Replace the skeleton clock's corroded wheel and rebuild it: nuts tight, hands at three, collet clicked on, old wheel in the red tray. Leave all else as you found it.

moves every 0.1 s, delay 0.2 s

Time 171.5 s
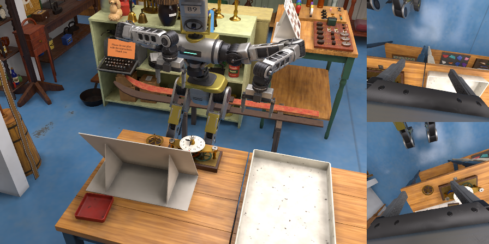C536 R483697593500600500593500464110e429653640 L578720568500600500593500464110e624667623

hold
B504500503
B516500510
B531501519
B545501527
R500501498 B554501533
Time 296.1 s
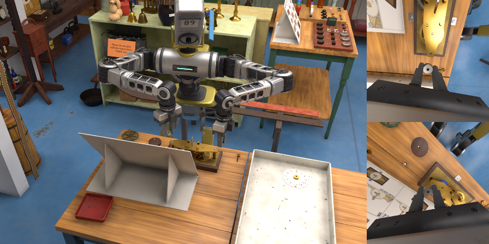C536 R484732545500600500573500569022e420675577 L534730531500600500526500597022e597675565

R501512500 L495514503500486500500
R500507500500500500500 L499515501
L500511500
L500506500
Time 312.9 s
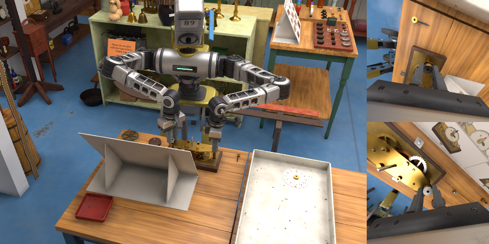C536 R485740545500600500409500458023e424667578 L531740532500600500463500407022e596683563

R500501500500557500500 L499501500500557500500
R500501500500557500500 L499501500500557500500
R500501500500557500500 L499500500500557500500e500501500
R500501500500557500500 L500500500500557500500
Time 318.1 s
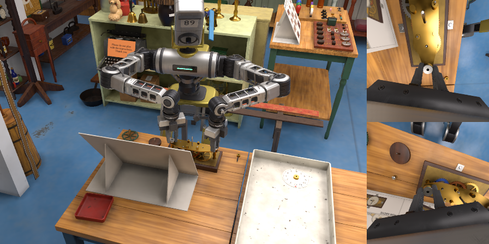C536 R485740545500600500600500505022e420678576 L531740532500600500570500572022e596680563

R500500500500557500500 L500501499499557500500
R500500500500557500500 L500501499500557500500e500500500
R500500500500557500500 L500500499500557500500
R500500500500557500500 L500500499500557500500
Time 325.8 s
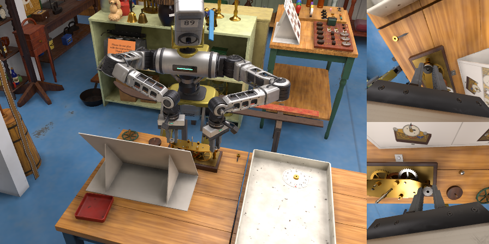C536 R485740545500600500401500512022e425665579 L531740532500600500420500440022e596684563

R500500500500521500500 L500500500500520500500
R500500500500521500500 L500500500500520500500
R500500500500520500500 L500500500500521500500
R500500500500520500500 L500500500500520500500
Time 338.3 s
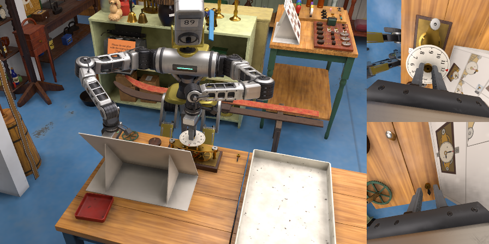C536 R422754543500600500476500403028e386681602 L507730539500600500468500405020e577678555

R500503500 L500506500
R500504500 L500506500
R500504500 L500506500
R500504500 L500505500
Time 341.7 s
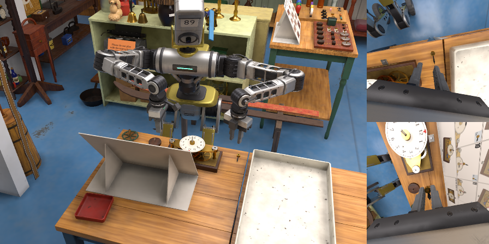C536 R478720540500600500476500403015e422662580 L557741543500600500585500447028e617686584

R552500497e546500490 L501516500
R543506498e539502493 L500508500
R530512498
R515516498
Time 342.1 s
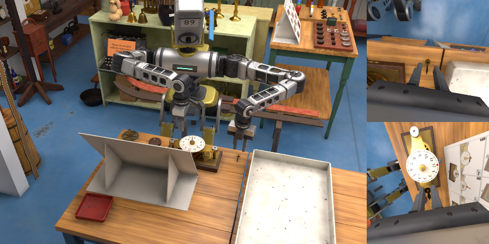C536 R501719539500600500476500403015e441662576 L559751543500600500592500461028e618688584

R504515499
R500511500
R499506500
R499503500
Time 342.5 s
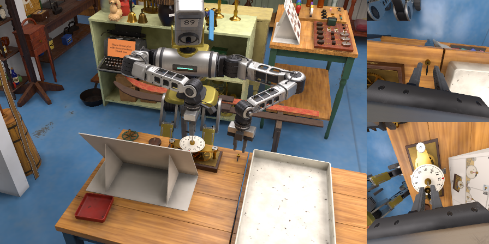C536 R507725539500600500476500403015e444665575 L559751543500600500592500461028e618688584

hold
hold
hold
L500501500
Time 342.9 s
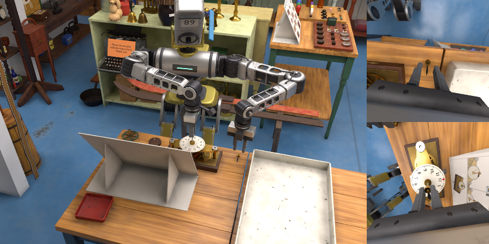C536 R507726539500600500476500403015e444665575 L559751543500600500592500461028e618688584

R501501500 L500503500
R501503500 L500505500
R500505500 L500505500
R500505500 L499505500
R500505500 L499505500
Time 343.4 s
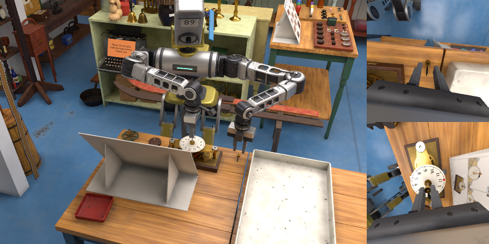C536 R507727539500600500476500403015e444666574 L559752543500600500592500461028e618689584

R500506500 L500505500
R500506500 L500505500
R500505500 L500505500
R500505500 L500505500
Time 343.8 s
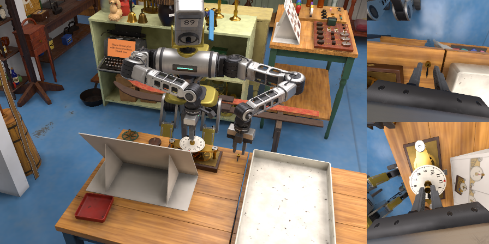C536 R507730539500600500476500403015e444667574 L559755543500600500592500461028e618689584

R500506500 L500504500
R500506500 L500504500
R500506500 L500505500
R500506500 L500505500
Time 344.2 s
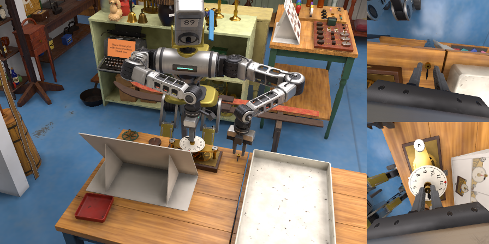C536 R507732539500600500476500403015e444668574 L559757543500600500592500461028e618690584

R500506500 L500505500e499498497
R500504500 L500504500
R500502500 L500502500
hold
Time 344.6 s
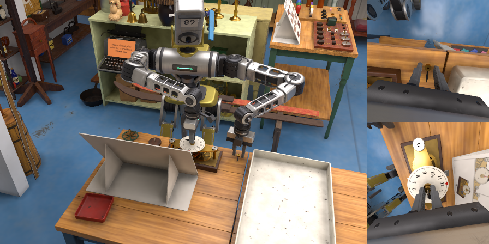C536 R507734539500600500476500403015e444669573 L559759543500600500592500461028e617690583

R500500500500500500513 L500500500500499500472
hold
hold
hold
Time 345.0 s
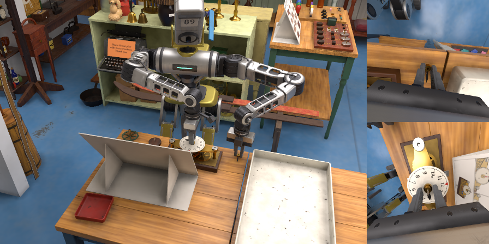C536 R507735539500600500476500403028e444669573 L559759543500600500592500461015e617690583

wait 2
R500493500 L500490500
R500485500 L500479500
R500477500 L497470500
R498473500500500500497 L492464500501501499500
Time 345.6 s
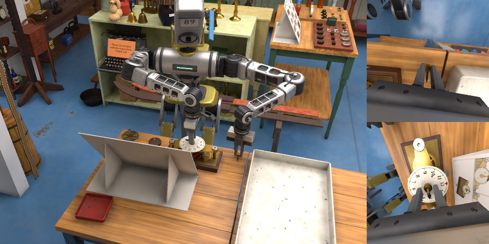C536 R507732539500600500476500403028e444668574 L559755543500600500592500462015e618689584

R486475502500500500497 L484460499
R471480505 L475459498e486483483
R457491508 L467461498
R449502509500501500500e453496513 L462465497500501500500
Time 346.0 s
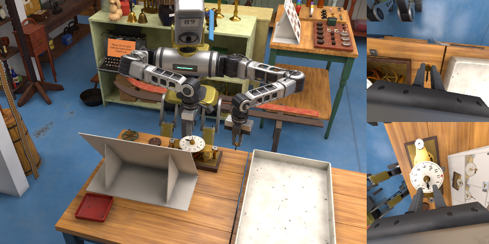C536 R501721540500600500476500403025e438663576 L552738543500600500592500461015e614683579

R446511508e451500515 L458470497
R446516509501501500500e453505516 L456474497
R448523509501501500500 L454478497
R451528508 L452482497
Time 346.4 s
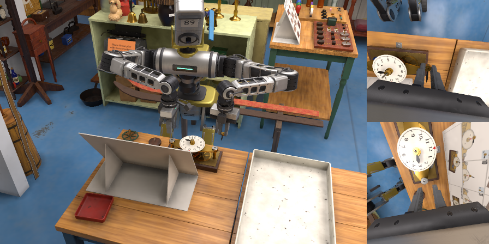C536 R478725543500600500475500403025e417663582 L535724541501600500592500460015e601675568

R457534507500501500500 L451487496500501501500
R463539506 L452493496
R476538504500501501500 L462503497e466495488
R488533502 L474512499
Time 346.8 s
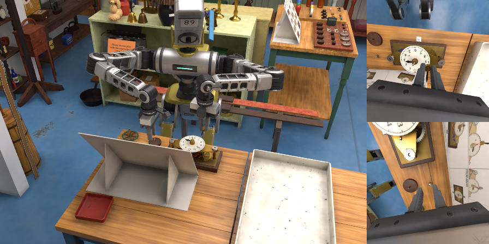C536 R459739546501600500474500403025e402671588 L514718539500600501591500459015e583671559

R496524501 L488516499
R499516501 L496516499
R500508500 L500512500
L501507500
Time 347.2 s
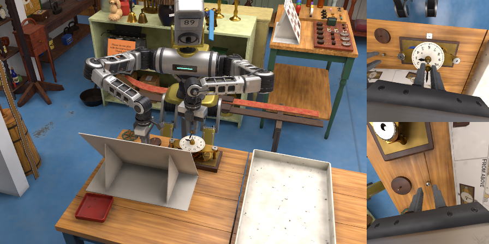C536 R456750547500600500473500404025e400676588 L507724539500600501591500459015e577672556

hold
hold
hold
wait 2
R500502499 L500501501
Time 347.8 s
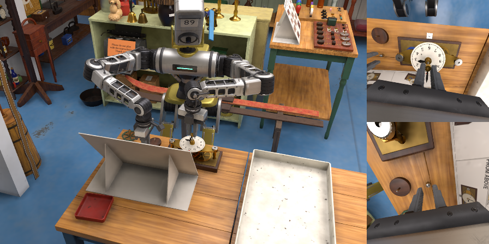C536 R456751547500600500473500404025e400676588 L507726539500600500591500459015e577673556

R500504499 L500502501
R500505499 L500503500
R500505500 L500504500
R501506500 L500505500
R501506500 L500505500
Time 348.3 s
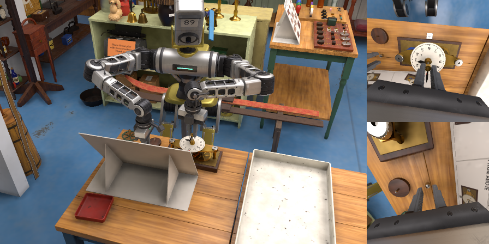C536 R456752546500600500473499404025e400677588 L507727539500600500591500459015e577674556

R500506500 L500505501
R500506500 L500505500
R500506500 L500505500
R500506500e500500500 L500505500
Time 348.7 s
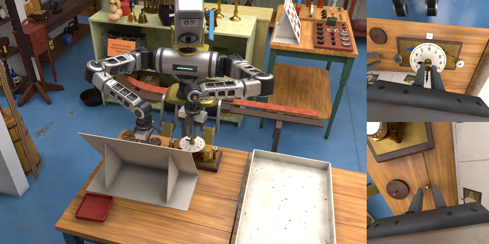C536 R456755546500600500473500404025e401678587 L507729539500600500591500459015e577675556

R500505500e502498499 L500505501
R500505500 L500505501
R500505500 L500505500
R500504500
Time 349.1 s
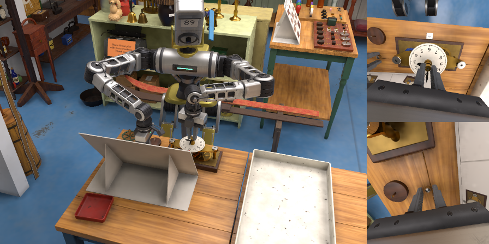C536 R456758546500600500473500404025e401678587 L507731539500600500591500459015e577676555

hold
L500500500
R500500500501500499475 L500500500500500500513
hold
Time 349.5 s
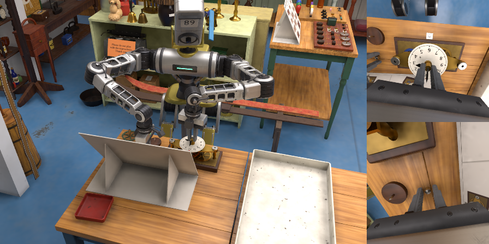C536 R456759546500600500473500404025e402679586 L507732539500600500591500459015e577676555

R500500500500500500500
hold
hold
hold
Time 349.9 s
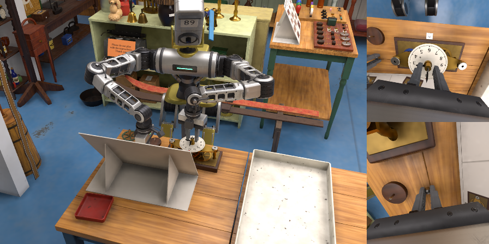C536 R456759546500600500473500404013e401679587 L507732539500600500591500459028e577676555

L500495500
R500498500 L500489500
R500490500 L500482500
R500480500 L501477501
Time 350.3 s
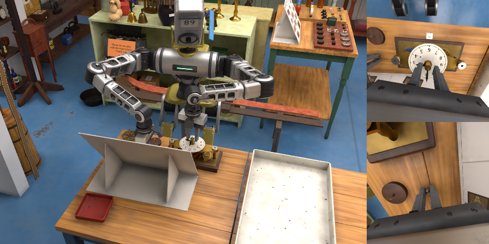C536 R456759546500600500473500404013e401679587 L507730539500600500591500459028e577675555

R503470500 L503469502e502482505
R507464499 L508463503
R516460497 L518460506
R524459496 L529461509500501500500
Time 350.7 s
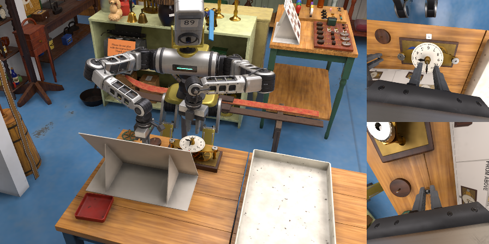C536 R457747546500600500473500404013e401674588 L509717540500600500591500459028e578669557

R532461495 L537465513
R537465494 L542471515500501499500
R541470493 L546477516
R544474493 L548481517
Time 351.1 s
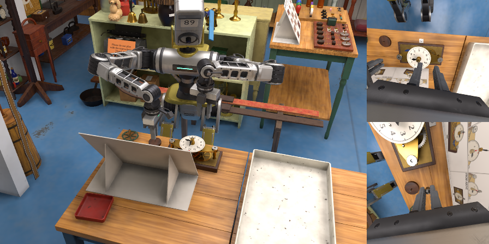C536 R470730544500600500473500404013e411666584 L523702545500600500591500458028e591665564

R546477493e541487488 L548486517e538503528
R547481492 L545489516500501500500e535499532
R548487492 L536493513e527501527
R547494492 L525496509
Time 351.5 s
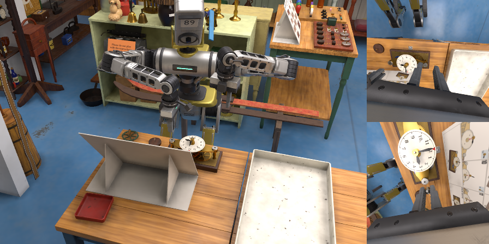C536 R490720541500600500473500404013e429661579 L543695553500600499590500457028e607666577

R537504493 L513499504501500499500
R525512495 L504500501
R512516498
R504516500
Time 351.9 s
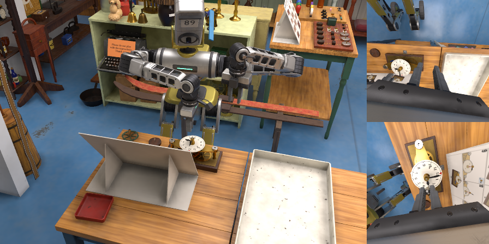C536 R506721539500600500473500404013e444663576 L550694555500600500590500457028e611667582

R500512500 L500500500
R499507499
hold
hold
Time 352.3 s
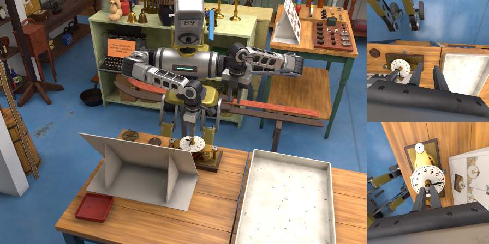C536 R507726539500600500473500404013e445665575 L550694555500600500590500457028e611667581

hold
R500500501
R500501501
R501503501
R500505500
R500505500
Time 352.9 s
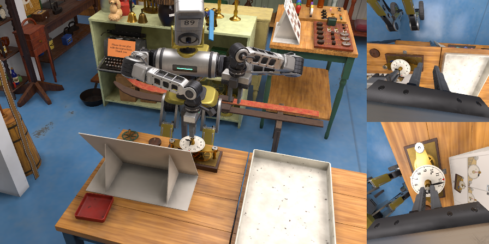C536 R507726539500600500473500404013e445666575 L550694555500600500590500457028e611667581

R500505500
R500506500
R500506500
R500506500
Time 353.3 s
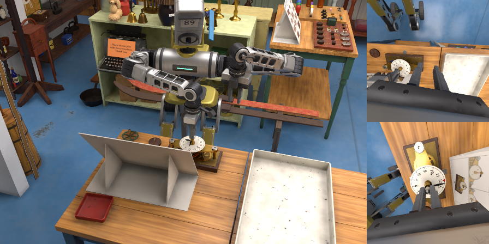C536 R507729539500600500473500404013e445667574 L550694555500600500590500457028e611667581

R500506500
R500508500
R500509500
hold
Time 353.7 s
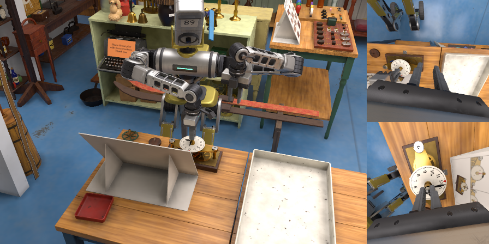C536 R507730539500600500473500404013e444667574 L550694555500600500590500457028e611667581

R500507501
R500505501
R500502501
R500500501
R500499501
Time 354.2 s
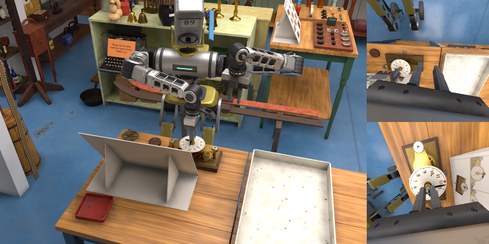C536 R507730539500600500473500404013e444667574 L550695555500600500590500457028e611667581

hold
hold
R500499501500500500513
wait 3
R500498499
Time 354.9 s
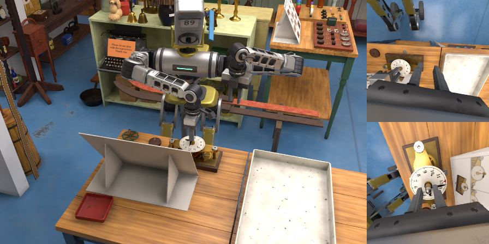C536 R507730539500600500473500404026e444667574 L550694555500600500590500457028e611667581

R500494500
R500490500
R500485500
R497481501
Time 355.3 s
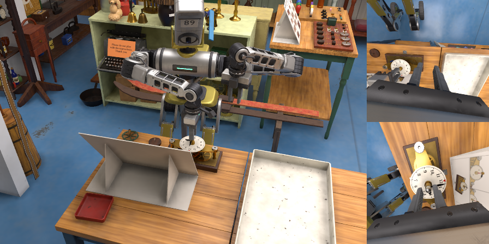C536 R507727539500600500473500404026e444666574 L550694555500600500590500457028e611667581

R487480507
R475483513
R464489519
R457495523e454489515
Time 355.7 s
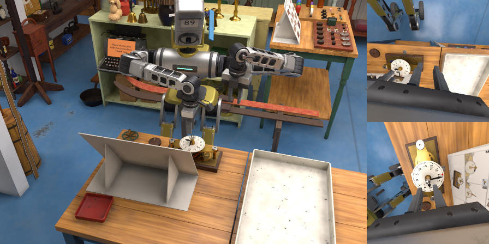C536 R502720542500600500473500404026e438662577 L550694555500600500590500457028e611667581

R454500525
R454503525
R454505525
R454506524
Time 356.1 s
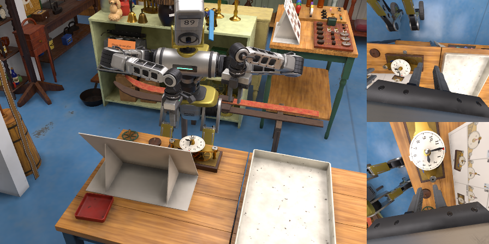C536 R483719552501600499473499404026e418659584 L550694555500600500590500457028e611667581

R454508524
R454511525e460507531
R455513524
R456514524
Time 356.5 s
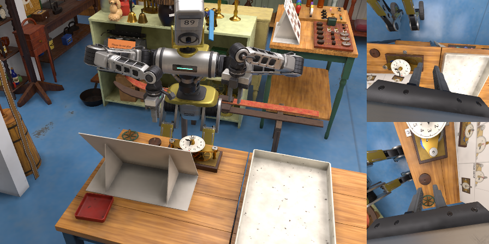C536 R462722562501600499473500404026e398661596 L550694555500600500590500457028e611667581

R456516523
R458520523
R461525522
R466528518
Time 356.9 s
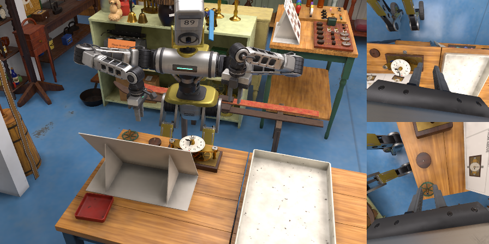C536 R444729572501600499473500404026e383669612 L550694555500600500590500457028e611667581

R477528512e490513521
R488525506e495508510
R496519502
R499514501
